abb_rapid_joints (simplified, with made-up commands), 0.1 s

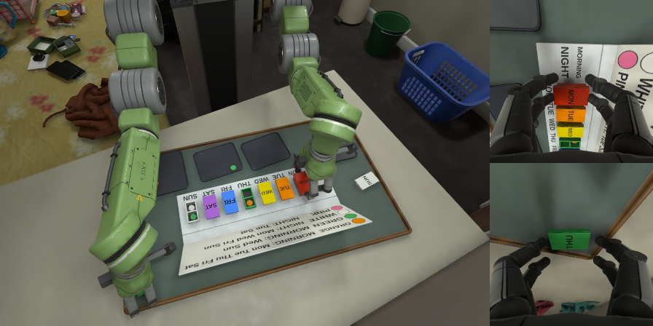R joints 6 52 7 37 129 106 119, 711 -339 28, 11 -30 -95, 94 34 0, 74, tips 18 -45 146, 18 45 147, -18 45 147, -18 -45 147. L joints -9 9 54 49 116 149 -52, 563 133 49, -1 5 -100, 100 2 -1, 40, tips 18 28 147, 18 -28 147, -18 -35 147, -18 35 147. Torso joints 641. Base. Camera 810 -107 666, -48 12 -87, 23 97 0
T_ROB_R: MoveAbsJ [6.2,52.3,7.0,37.4,129.4,106.5,119.3], v10, fine, tool0;
T_ROB_R: g_MoveTo 74.1;
T_ROB_R: Set_thumb [17.9,-45.2,146.3];
T_ROB_R: Set_index [18.4,44.9,146.9];
T_ROB_R: Set_middle [-18.4,45.0,146.6];
T_ROB_R: Set_ring [-18.4,-44.8,146.5];
T_ROB_L: MoveAbsJ [-9.1,8.9,54.3,49.5,115.7,149.3,-52.0], v10, fine, tool0;
T_ROB_L: g_MoveTo 39.8;
T_ROB_L: Set_thumb [18.1,28.2,146.7];
T_ROB_L: Set_index [18.4,-27.7,146.9];
T_ROB_L: Set_middle [-18.4,-35.1,147.1];
T_ROB_L: Set_ring [-18.4,34.8,147.0];
Set_torso [641.2];
Set_base [0.0,0.0,0.0];

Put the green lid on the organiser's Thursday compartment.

T_ROB_R: MoveAbsJ [6.4,52.5,6.6,37.2,129.7,106.0,119.5], v20, fine, tool0;
T_ROB_R: g_MoveTo 62.7;
T_ROB_R: Set_thumb [18.9,-36.2,146.3];
T_ROB_R: Set_index [18.4,36.9,146.9];
T_ROB_R: Set_middle [-18.4,36.5,146.6];
T_ROB_R: Set_ring [-18.4,-36.3,146.5];
T_ROB_L: MoveAbsJ [-9.2,9.0,53.7,49.7,116.0,148.9,-51.6], v30, fine, tool0;
T_ROB_L: g_MoveTo 40.3;
T_ROB_L: Set_thumb [18.1,28.4,146.8];
T_ROB_L: Set_index [18.4,-28.0,147.0];
T_ROB_L: Set_middle [-18.4,7.4,131.6];
T_ROB_L: Set_ring [-18.4,-7.6,131.0];
Set_base [0.2,0.0,0.0];
